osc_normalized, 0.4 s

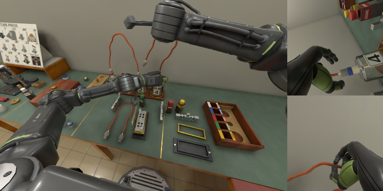R 589 38 406, 70 -1 -71, 71 -1 70, 0, tips 18 37 107, 19 54 108, 7 45 63, -10 43 56, -22 42 51. L 579 42 179, 93 -6 -37, 1 99 -14, 54, tips 15 -12 124, 23 -81 126, 7 -81 125, -10 -40 61, -21 -40 55. Base. Head 13 45. Camera 103 19 510, 69 15 -71, 22 -98 0

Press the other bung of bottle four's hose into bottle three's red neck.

[-0.002, 0.003, 0.001, 0.000, 0.000, 0.000, 1.00, 0.000, 0.000, 0.000, 0.000, 0.000, 0.000, 0.000, 0.000, 0.000, 0.000, 0.000, 0.000, 0.000, 0.000, 0.000, -0.185, 0.281, 0.303, 0.321, -0.083, -0.093, -0.13, 0.000, 0.000, 0.000, 0.000, 0.000, 0.000, -0.002, 0.006, 0.002, 0.001, -0.006, 0.014, -0.002, 0.000, 0.014, 0.000, 0.000, 0.000, 0.000, 0.000]
